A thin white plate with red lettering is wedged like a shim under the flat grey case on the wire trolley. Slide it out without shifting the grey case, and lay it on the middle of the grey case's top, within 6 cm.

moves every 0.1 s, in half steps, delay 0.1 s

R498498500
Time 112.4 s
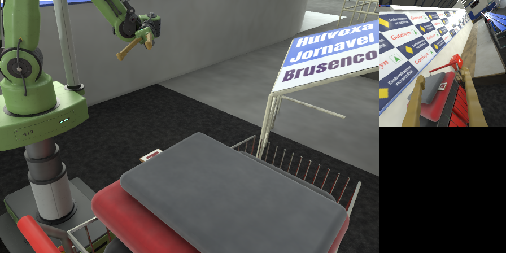C530 R458565483489512401411542516096e374463520

R503502495503500506500
R511510484509498513500
R525520469517494523500
R534530455524492532500
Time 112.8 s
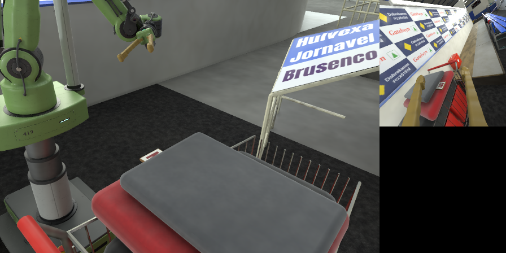C530 R461567480489518402407532517096e374463519

R540538443531488537500
R543544437536484540500
R541548435538480540500
R540552433540478537500
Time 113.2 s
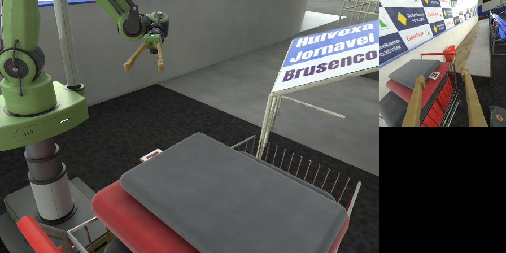C530 R470577466490539408401500511096e374462514

R536554434541474533500
R534556432542470531500
R528556432544466526500
R524558432543462520500
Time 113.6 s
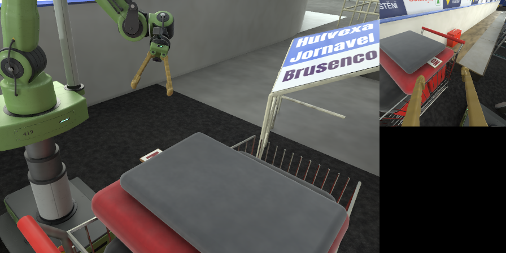C530 R477589451495563423404477487096e372462509

R519556431541458513500
R515554430540456505500
R507548429534454498500
R499538431526454489500
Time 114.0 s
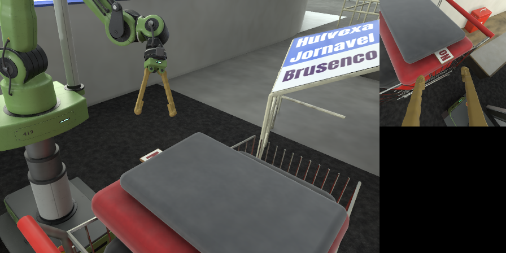C530 R481601435511583445415480452096e368461505

R493526432521458482500
R489512431512462477500
R486502439504470477500
R488496459499480482500
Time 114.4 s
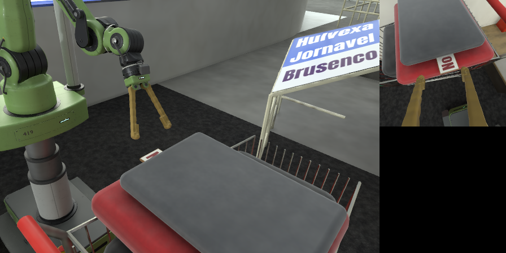C530 R479605421537584461430497429096e363461502

R492494477498490488500
R494494489497496494500
hold
hold
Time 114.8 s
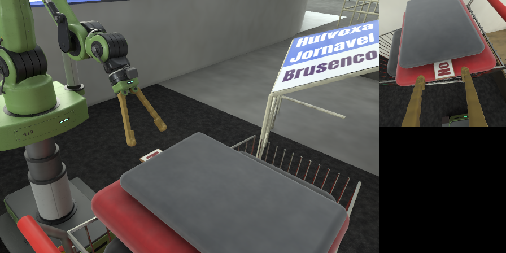C530 R478605417543582461433500426096e362461501

R500498502
hold
hold
hold
hold
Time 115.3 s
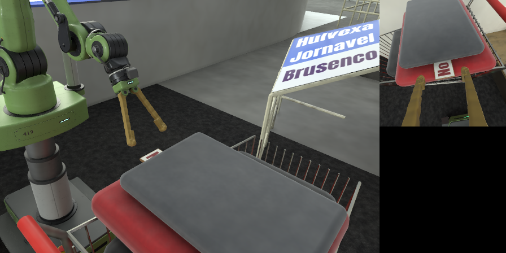C530 R478605417543582461433500426096e362461501

R496494503
hold
hold
hold
R505508495500500500493
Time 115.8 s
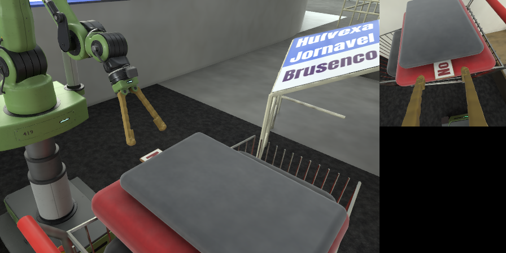C530 R478604417543582461433500426096e362461501

R512520488
R521532480
R520534478
R519530482
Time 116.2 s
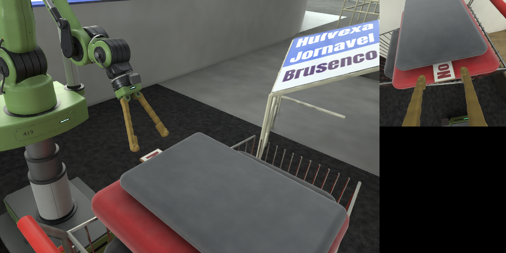C530 R481610414543582461433500426089e371463495

R514524487
R509520492
R505520493500502500460
R504514497500502500460
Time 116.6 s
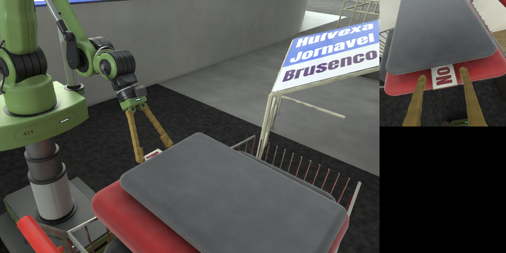C530 R484616411543582461433500426089e377465491

R500504500500500500460
R498500500
R498498500500500500460
R498498502500500500460
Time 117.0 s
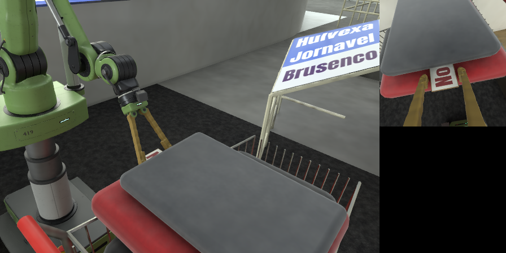C530 R484618411543582461433500426072e378465490

R498498502500500500460
R498498502500500500490
R498498502500500500490
R498498502500500500490
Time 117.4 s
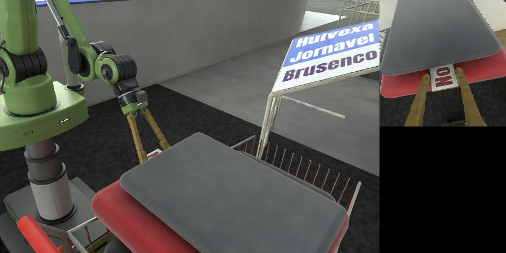C530 R484617411543582461433500426069e378465490

hold
hold
R500494502505500505500
R498488502508500509500
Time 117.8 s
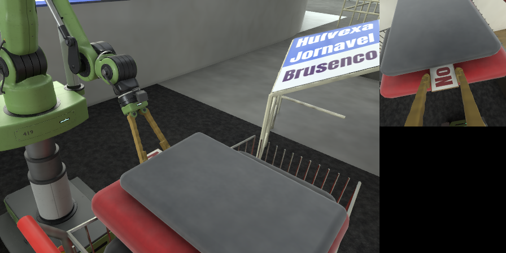C530 R484617411541583462433500426069e378465490

R490490510505500507500
R479494518
R474494523
R474494525
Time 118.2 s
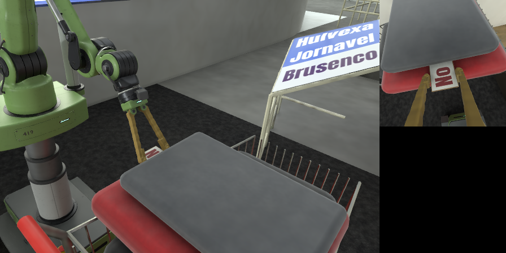C530 R481617414539585464432500426069e375464492

R474496525
R472496526
R472496524
R474496523
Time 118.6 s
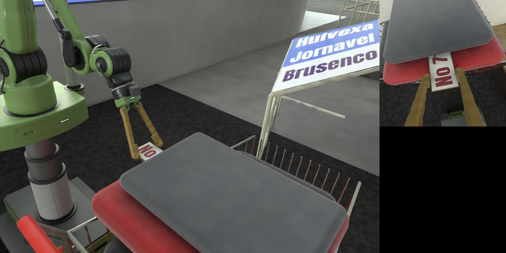C530 R476616419539585464432500426069e371463495

R474496525
R472494526
R474490523
R476486523
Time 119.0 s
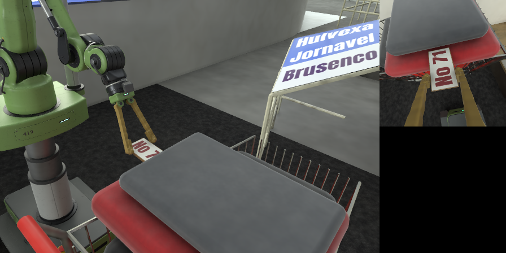C530 R471616423539585464433500426069e366461499

R479480518
R486478513
R493484505
R496492503
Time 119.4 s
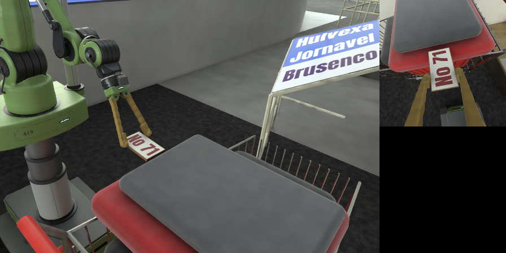C530 R468612426539585464433500426068e360460503

hold
hold
R498476502500500498500
R502454500500502498500
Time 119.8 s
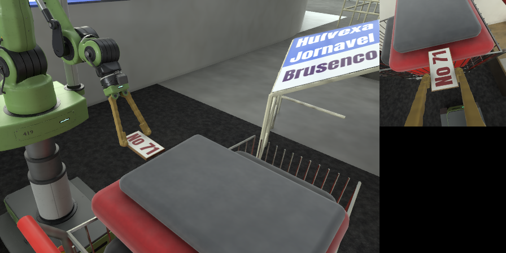C530 R468611426539585464433500426068e358460504

R509432492497504496500
R525426479495506497500
R547444458495504497500
R570472440497504496500
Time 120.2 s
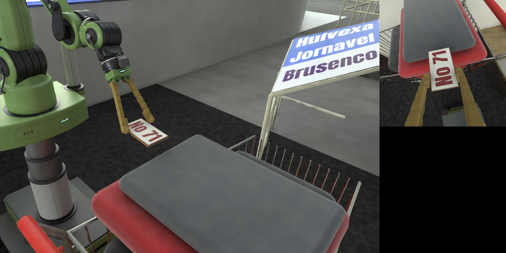C530 R473598421539584462430500428068e353460507

R582492427
R582496427497502496500
R582498427
R582500427498502498500
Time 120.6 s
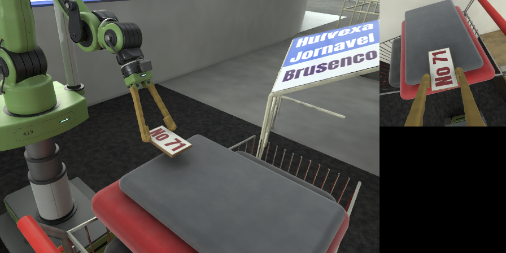C530 R491597405539583461429500430068e369462496

R582500429498502498500
R582500429497502496500
R580500430497502496500
R578502430
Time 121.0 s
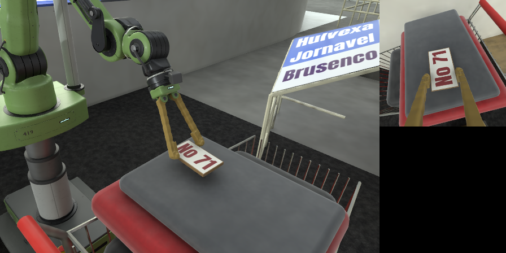C530 R509598389539582459428500431068e385468485

R570508438498502498500
R557518448
R540526466
R526530479
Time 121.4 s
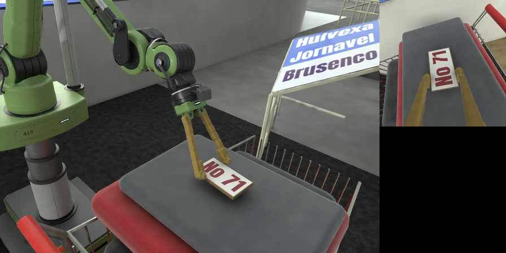C530 R522602378539582458427500431068e397475476

R513524491
R504514497
R498506500
hold
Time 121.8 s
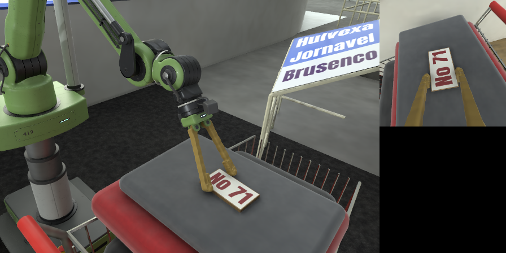C530 R524606376540582458427500431068e400477474

R498500502
hold
R498500502500502500527
hold
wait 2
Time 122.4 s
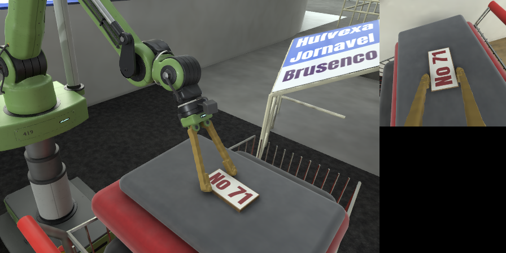C530 R524607376539582458427500432080e400477474

hold
hold
R498494502
R493484507
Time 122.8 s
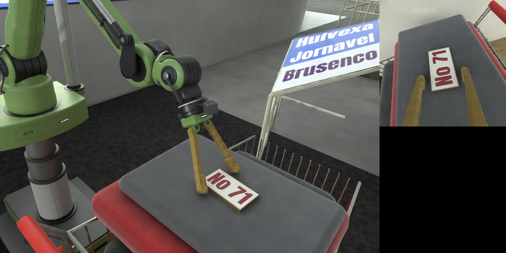C530 R524606376539582458427500432096e400477474

R486470513
R477452521
R472440524
R467428529
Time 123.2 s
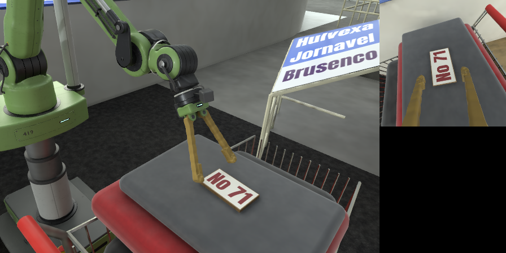C530 R520598380539582458427500432096e393472479

R465424531
R469432528
R474444523
R481458518
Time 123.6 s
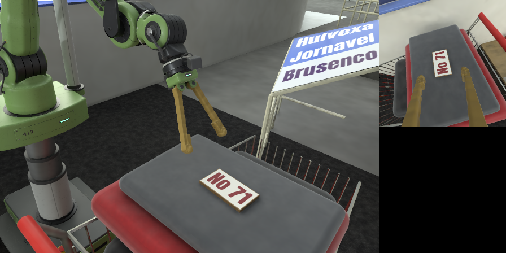C530 R514584386539582458427500432096e382467487

R486472513
R493486505
hold
hold
